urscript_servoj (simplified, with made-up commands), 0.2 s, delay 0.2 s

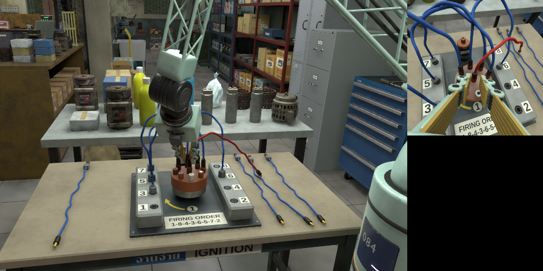R joints 24 44 123 -75 38 158, 540 -446 188, -21 -56 -80, -93 36 -1, 24. Torso joints 238. Base. Camera 675 586 655, -17 -92 -35, -99 17 3
servoj([0.4149, 0.7634, 2.1409, -1.3164, 0.6693, 2.7644])
rq_move(220)
set_torso([0.238])
set_base([0.000, 0.000, 0.0000])

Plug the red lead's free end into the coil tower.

servoj([0.5024, 0.6341, 2.2367, -1.1291, 0.5419, 2.6001])
set_base([0.000, 0.000, -0.0001])
